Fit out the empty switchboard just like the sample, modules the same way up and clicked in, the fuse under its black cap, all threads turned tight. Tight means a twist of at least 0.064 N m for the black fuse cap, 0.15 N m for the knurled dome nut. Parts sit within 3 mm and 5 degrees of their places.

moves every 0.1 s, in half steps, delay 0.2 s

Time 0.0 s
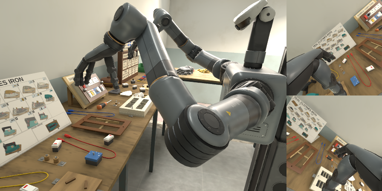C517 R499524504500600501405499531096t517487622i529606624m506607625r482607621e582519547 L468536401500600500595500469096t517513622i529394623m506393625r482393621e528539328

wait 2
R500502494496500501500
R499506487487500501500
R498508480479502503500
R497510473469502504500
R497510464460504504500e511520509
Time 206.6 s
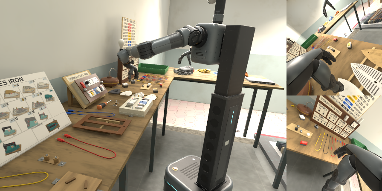C517 R606555721500600500416500555096t517487622i529606623m506607625r482607621e687546656 L484581629505600502452504413072t517497624i528409625m506409625r487460567e505517530

L461500612501436504500
L463502610500436503500
L463506607498438504500
L469518596500444503500
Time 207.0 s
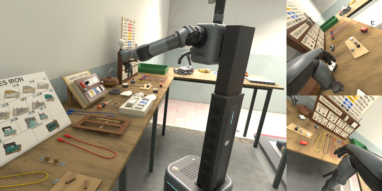C517 R606554721500600500416500555096t517487622i529606623m506607625r482607621e687546656 L475581653503600501497501400072t517497624i528409625m506409625r487460567e504522547

L475532580500452503500
L484546553500468503500
L492552527501482504500
L497546508
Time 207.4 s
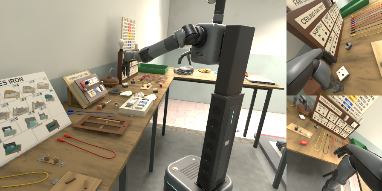C517 R606554721500600500416500555096t517487622i529606623m506607625r482607621e687546656 L468584674503600500538499408072t517497624i528409625m506409625r487460567e509526569

L497532500
L497518497
hold
hold
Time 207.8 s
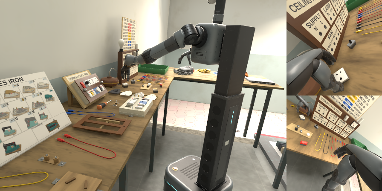C517 R606554721500600500416500555096t517487622i529606623m506607625r482607621e687546656 L467593678502600500546500411072t517497624i528409625m506409625r487460567e513529576

L500500500
Li500501500m500501500
L497504500t500496500i499505500m500505500
L494508500499498501500
L496518498i499505500m500505500
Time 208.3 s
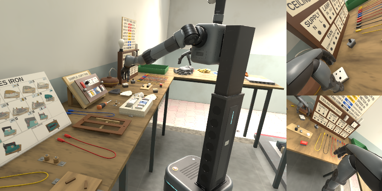C517 R606554721500600500416500555096t517487622i529606623m506607625r482607621e687546656 L467594678501600501546500411072t517497624i528409625m506409625r487460567e514530576

L497528500500498503500t500496500i500505500m500505500
L500534500i500505500m500505500
R503500500 L500536500t500496500i500505500m500505500
R500500500 L500532500t500496500i500505500m500505500
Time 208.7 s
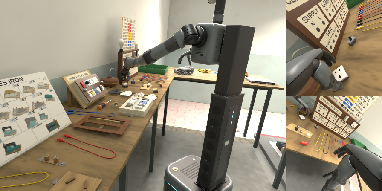C517 R606554721500600500416500555096t517487622i529606623m506607625r482607621e687546656 L466598678500600500547500412062t517493624i527415625m506415625r487460567e515530578

L500520500t500496500i500505500m500505500
L500510500t500496500i500505500m500505500
Lt500496500i500505500m500505500
Lt500496500i500505500m500505500
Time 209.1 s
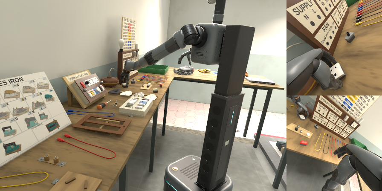C517 R606554721500600500416500555096t517487622i529606623m506607625r482607621e687546656 L466605678500600500547500412051t517489624i526421625m506421625r487460567e518532581

Lt500496500i500505500m500505500
Lt500500499i500505500m500505500
Lt500495499i500502499m500502499
Lt501487498i500504499m500504498r500500498
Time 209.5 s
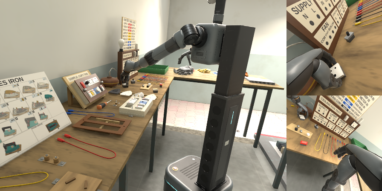C517 R606554721500600500416500555096t517487622i529606623m506607625r482607621e687546656 L466605678500600500547500412043t517486624i526427625m506427625r487460567e518532581

Lt501479497i500506498m500506497r500500497
L499492499i499508499m500508498
L499480499t501481497i499510498m500510497r500500497
L500458500r500500497
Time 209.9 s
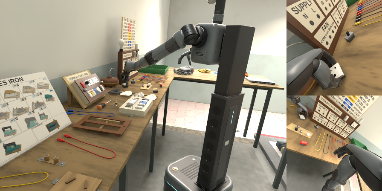C517 R606554721500600500416500555096t517487622i529606623m506607625r482607621e687546656 L466605678500600500547500412040t517484623i526427624m506427624r487460564e518532581

L501436499500502500500
L503420486500508500500t502481497r500500497e464476455
L507416466499520499500
L515432437500536497500
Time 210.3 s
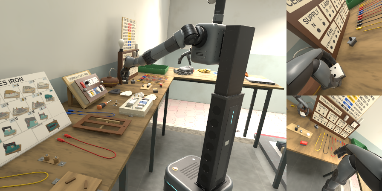C517 R606555721500600500416500555096t517487622i529606623m506607625r482607621e687546656 L466594678499600500546500411040t516484623i526428624m506427624r487460561e515530577

L524452408501552499500r500499497
L527474388500564500500
L530490382499570499500
L533498380500574497500
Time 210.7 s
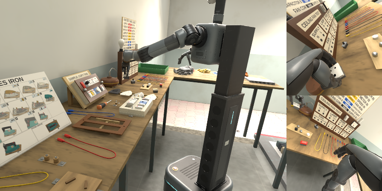C517 R606555721500600500416500555096t517487622i529606623m506607625r482607621e687546656 L470581662499600501516501401040t516484623i526428624m506427624r487459558e506525558

R503500503 L533500383500574497500m500509498r500499499
L532500381500572497500
R501500499 L532500378499572496500
L532500378497572497500
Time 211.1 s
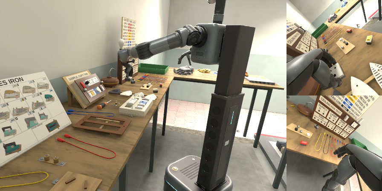C517 R606554721500600500416500555096t517487622i529606623m506607625r482607621e687546656 L477581636499600501462501407040t516484623i526428624m506427624r487458557e504518537

L532500378499572499500
L532500378500572497500
R499500501 L531500377500572497500
L531502377499572499500e509458459
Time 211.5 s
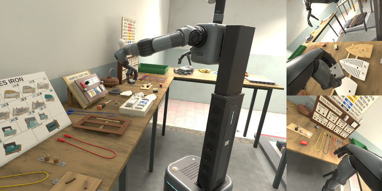C517 R606554721500600500416500555096t517487622i529606623m506607625r482607621e687546656 L484580609500600502420501440040t516484623i526428624m506427625r486458556e506512524

L531502377499572499500e509450462
L530510382499570499500e511454465
L529520389499564499500e513458469
L523532413497550497500
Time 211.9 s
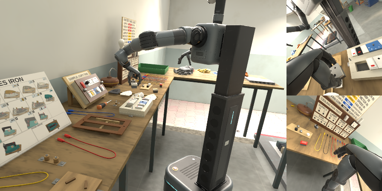C517 R606554721500600500416500555096t517487622i529606623m506607625r482607621e687546656 L491581582501600502400501491040t516484623i526428624m506427625r486458556e508503514

L514544441499534499500
R500500500 L507542469499518499500
L503528489499508499500
L501514499
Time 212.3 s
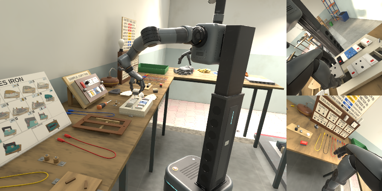C517 R606554721500600500416500555096t517487622i529606623m506607625r482607621e687546656 L495588565502600502403501524040t516484623i526428624m506427625r486458556e510498509

hold
hold
hold
L499504499
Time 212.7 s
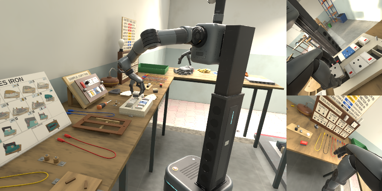C517 R606554721500600500416500555096t517487622i529606623m506607625r482607621e687546656 L496591565503600501403502526040t516484623i526428624m506427625r486458556e511501509

L499508499t503481497m500510497r500499500
L499512499
L496516498499498501500
L496514498
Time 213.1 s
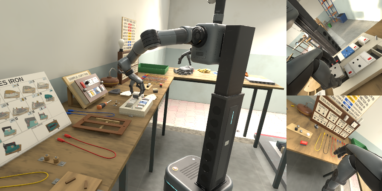C517 R606554721500600500416500555096t517487622i529606623m506607625r482607621e687546656 L495592565503600501403502526040t517484623i526428624m506428625r486457556e511501509

L499510499
hold
hold
L500500500
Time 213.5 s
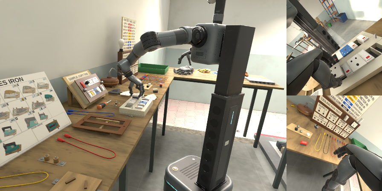C517 R606554721500600500416500555096t517487622i529606623m506607625r482607621e687546656 L495595564502600501403502525040t518484623i526428624m506428625r486457556e511504510

L500502500
L500506500
L500510500
L500510500
L501508499
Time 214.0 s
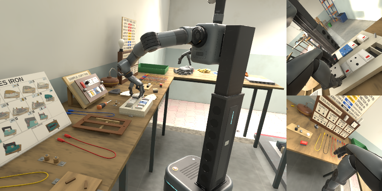C517 R606554721500600500416500555096t517487622i529606623m506607625r482607621e687546656 L495596564502600501403502525040t517484623i526428624m506428625r486457556e511504510

hold
hold
hold
L500500500
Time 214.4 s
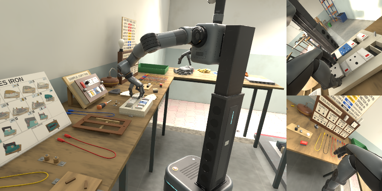C517 R606554721500600500416500555096t517487622i529606623m506607625r482607621e687546656 L495598565502600501403502525040t517484624i526428624m506428625r486457556e511506510

L500502500t501485498i500507499m500507498
L500504500t500495500i500502500m500502500
L500506500t500501500i500499500m500499500
L500508500t500501500i500499500m500499500
L500508500t500501500i500498500m500498500
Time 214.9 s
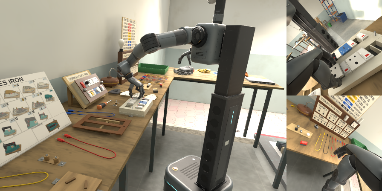C517 R606554721500600500416500555096t517487622i529606623m506607625r482607621e687546656 L495598564502600501403502525041t517485624i526427625m506428625r486457556e511506510

Lt500502500i500498500m500498500
L500498500t500505500i501493500m500492500r500501502
L500488500t500511500i501488500m500487500r500501505
L503474500t500513500i501485500m500485500r500501505
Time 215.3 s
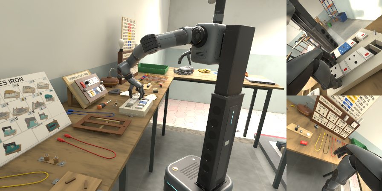C517 R606554721500600500416500555096t517487622i529606623m506607625r482607621e687546656 L495599564502600501403502525045t517487624i526425625m506425625r486457556e511507511

L509470498499500496500t500507500r500501505
L516474496498500491500r500501505
L527480494496500487500r500501504
L536488492494500481500r500501504
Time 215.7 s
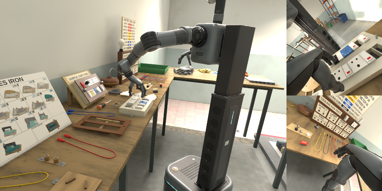C517 R606554721500600500416500555096t517487622i529606623m506607625r482607621e687546656 L496594564504600500403504525072t517498624i528410625m506410625r487458562e511504510

L533496494495500483500
L524500497496500487500
L513510496
L504520499
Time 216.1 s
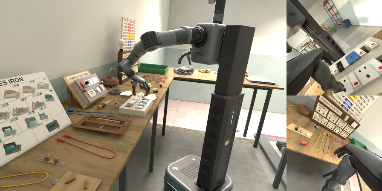C517 R606554721500600500416500555096t517487622i529606623m506607625r482607621e687546656 L503592563515599497404516525072t517498624i528409625m506409625r487460567e511503509

L500526500
L500526500
L501526499
L501528499
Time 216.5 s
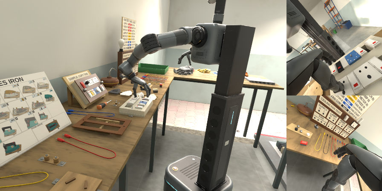C517 R607554721500600500416500555096t517487622i529606623m506607625r482607621e687546656 L504595563516599496404517524071t517497624i528409625m506409625r487460567e511507510

hold
R493500501
L500526497t498502500
hold
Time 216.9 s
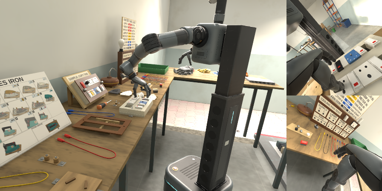C517 R607554721500600500416500555096t517487622i529606623m506607625r482607621e687546656 L504596563513599497404513524071t518496624i528409625m506409625r487460567e511507510

Lt497503500
L500514497t497503500
L500500497
L499472499t497503500
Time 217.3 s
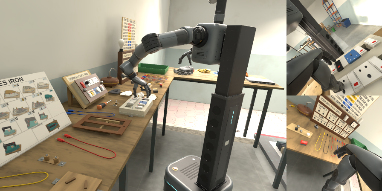C517 R607554721500600500416500555096t517487622i529606623m506607625r482607621e687546656 L504596563512599497404513524071t518497624i528409625m506409625r487460567e511506510

L498444504
R501500499 L502432520500498497500t500499500
L505440544500494500500t501498500e490478512
R500500500 L506464581499488501500t502498500
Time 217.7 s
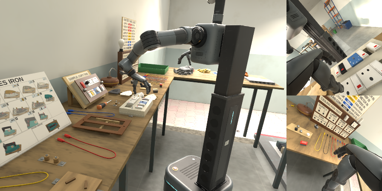C517 R606554721500600500416500555096t517487622i529606623m506607625r482607621e687546656 L504588564516599496404517524074t515500624i528409625m506409625r487460567e511502509

L507484608500484503500
L513496621501482504500
L520498625501480507500
L529498623501480507500
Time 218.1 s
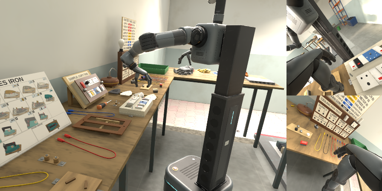C517 R606554721500600500416500555096t517487622i529606623m506607625r482607621e687546656 L505581583514599497402514515072t517498624i528409625m506409625r487460567e508505515

L535498618501480507500
L538500612501478507500
L542502605501478507500
L548502600502480509500e499524558
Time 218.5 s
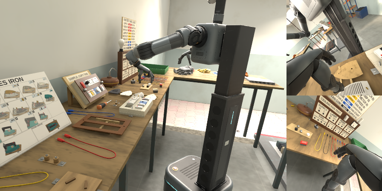C517 R606554721500600500416500555096t517487622i529606623m506607625r482607621e687546656 L512580610510600499400510500072t517498624i528409625m506409625r487460567e506517529

L554500594502480509500
L559504587501480507500
L562512579501480507500
L557526565501482504500
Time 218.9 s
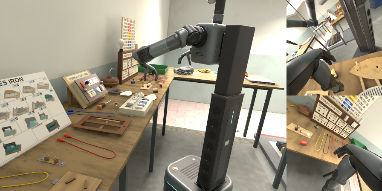C517 R606554721500600500416500555096t517487622i529606623m506607625r482607621e687546656 L523580632504600499401504485072t517498624i528409625m506409625r487460567e505524543

L546538547501486504500
L527548527
L512550510501496501500
L504540502
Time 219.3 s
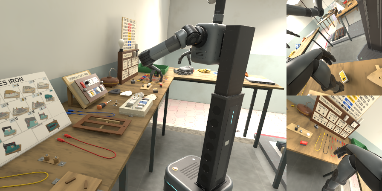C517 R606554721500600500416500555096t517487622i529606623m506607625r482607621e687546656 L534586645500600499404500473072t517498624i528409625m506409625r487460567e509530554

L501524499
hold
hold
hold
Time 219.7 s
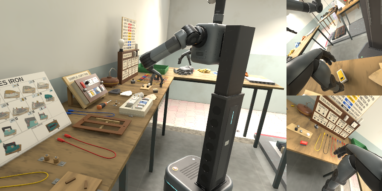C517 R606554721500600500416500555096t517487622i529606623m506607625r482607621e687546656 L535594646500600499404500472072t517498624i528409625m506409625r487460567e511533555

L499508499t500495500i499505500m500505500
L499516499
L499526499t500495500i499505500
L499534501503500500500t500495500i500505500m500505500
L500538500t500495500i500505500m500505500
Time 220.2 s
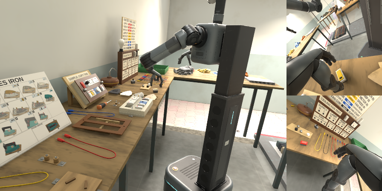C517 R606554721500600500416500555096t517487622i529606623m506607625r482607621e687546656 L535595645500600499404500472066t517495624i527413625m506412625r487460567e511534555

L500536500i500505500m500505500
L499528499t500496500i500505500m500505500
L500516500t500496500i500505500m500506499
L500506500500498500500t500496500i500505500m500506499
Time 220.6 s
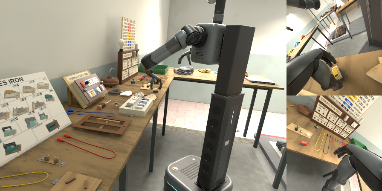C517 R606554721500600500416500555096t517487622i529606623m506607625r482607621e687546656 L534603645500600500404500472055t517489624i527418625m506418625r487460567e513536556

Lt500496500i500505500m500506500
Lt500496500i500505500m500505500
Lt500496500i500505500m500505500
Lt500499500i500501500m500501500
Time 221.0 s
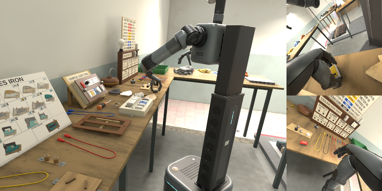C517 R606554721500600500416500555096t517487622i529606623m506607625r482607621e687546656 L534606645500600500404500471044t517485624i526424625m506424624r487460567e514537556

Lt500492499i500502499m500503499r500500499
Lt501484498i500505499m500506498r500500497
L500498500t501480496i499508498m500508497
L500486500t501482497r500500497
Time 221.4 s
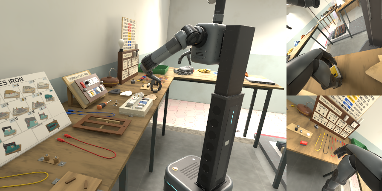C517 R606554721500600500416500555096t517487622i529606623m506607625r482607621e687546656 L534605645500600500404500471042t517484624i526426624m506427625r487460566e514537556

L500470500t501481496i499510498m500510497r500500497
L499446499t501482497r500500497
L496424496r500500497
L479416486500504500500r500500497e474462483
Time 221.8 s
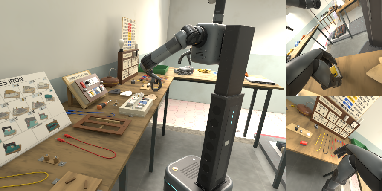C517 R606554721500600500416500555096t517487622i529606623m506607625r482607621e687546656 L534601645500600500404500471040t517483623i526426624m506427624r487460562e513536555

L462422473500506500500
L441444456500510500500r500499497
L426468440499514499500
L421484429499514499500
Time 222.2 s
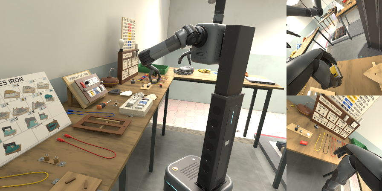C517 R606554721500600500416500555096t517487622i529606623m506607625r482607621e687546656 L528583641500600501403500474040t517483624i526427624m506427624r487460559e508529551

L424496420500514500500r500499499
L433502415500516500500
L442502410497516500500
L449500403497514500500
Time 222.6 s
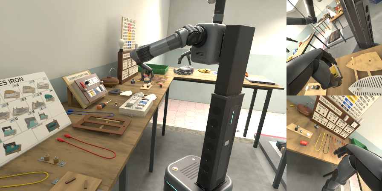C517 R606554721500600500416500555096t517487622i529606623m506607625r482607621e687546656 L512581625500600501401500485040t517483624i526427624m506427624r487458557e505522540

L456500399500514500500e501456439
L463502395500516500500
L471500391497516500500
L479500383497514500500
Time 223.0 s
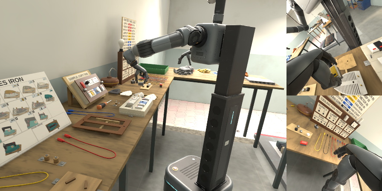C517 R606554721500600500416500555096t517487622i529606623m506607625r482607621e687546656 L501581603500600502400500497040t517483624i526427624m506427624r487458557e505514527

L487500379500514500500t502481497r500499499
L493502374500516500500
L500500367497516500500e521386464
R503500500 L509500364497514500500
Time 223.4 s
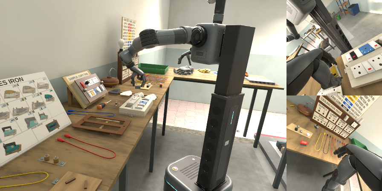C517 R606554721500600500416500555096t517487622i529606623m506607625r482607621e687546656 L497581577500600502400500508040t517483624i526427624m506427624r486457556e509500512

L516502363499514499500
L523510365499514499500
L524520372500514500500
L518534402500510500500
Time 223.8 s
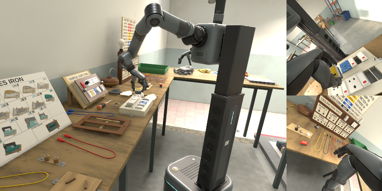C517 R607554721500600500416500555096t517487622i529606623m506607625r482607621e687546656 L499582546501600501402500519040t517483624i526427624m506427624r486457556e513471511

L513542434499506499500
R496498498 L506536465
L502524487499502501500
hold
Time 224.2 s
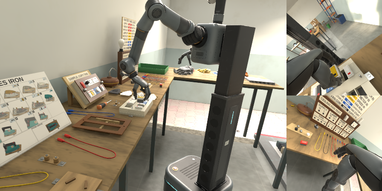C517 R607554721500600500416500555096t517487622i529606623m506607625r482607621e688546656 L503590527501600501403501525040t517483624i526427624m506427624r486457556e514464515

L503502503
hold
L500500500
hold
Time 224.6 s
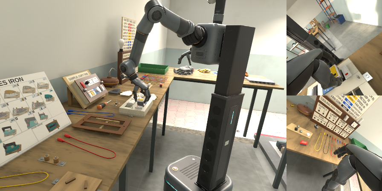C517 R606554721500600500416500555096t517487622i529606623m506607625r482607621e687546656 L504592527500600501403500525040t517483624i526427624m506427624r486457556e514466513

L499502501
L499506501
L499512501500502497500
L500516500500504497500
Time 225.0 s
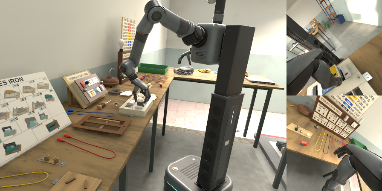C517 R606554721500600500416500555096t517487622i529606623m506607625r482607621e687546656 L503592527501600501403500525040t517483624i526427624m506427624r486457556e514467513

L499512499
L497506500500502500500
Lt503481496
L501502501
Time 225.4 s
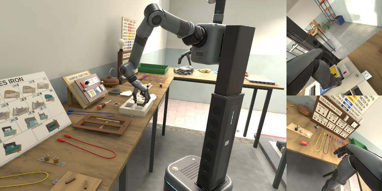C517 R606554721500600500416500555096t517487622i529606623m506607625r482607621e687546656 L503595527502600501404502527040t517483624i526427624m506427624r486457556e514471510

hold
L500502500
L500506500
L500510500
